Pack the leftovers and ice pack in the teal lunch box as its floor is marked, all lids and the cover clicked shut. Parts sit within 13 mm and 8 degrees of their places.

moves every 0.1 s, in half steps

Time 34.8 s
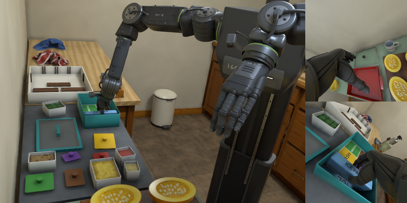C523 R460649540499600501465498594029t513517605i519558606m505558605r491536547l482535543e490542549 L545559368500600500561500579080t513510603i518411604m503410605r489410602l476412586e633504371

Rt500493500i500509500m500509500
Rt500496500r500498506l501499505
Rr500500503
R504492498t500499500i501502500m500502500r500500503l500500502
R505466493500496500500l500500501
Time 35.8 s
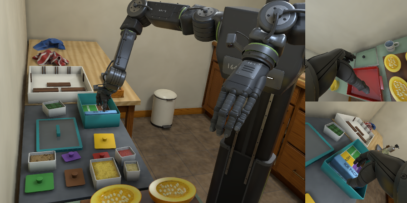C523 R462638534499600501450498587045t513510605i520568606m505568606r491535554l481534549e494537555 L545559369500600500561500579080t513510603i518411604m503410605r489410602l476412586e633504371

R518490442499452498500
R520496441499452498500
R520498441499452498500
R521498443500452500500
R521498443500452500500
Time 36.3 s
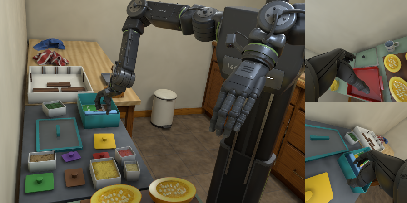C523 R465637522499600501424499565045t513510605i520568606m505568606r491534555l481534549e494537554 L544559368500600500561500579080t513510603i518411604m503410605r489410602l476412586e633504371

R518498442498452501500
R518498442497452499500
R518500442499452498500
R521502443500452500500
R521506443500452500500
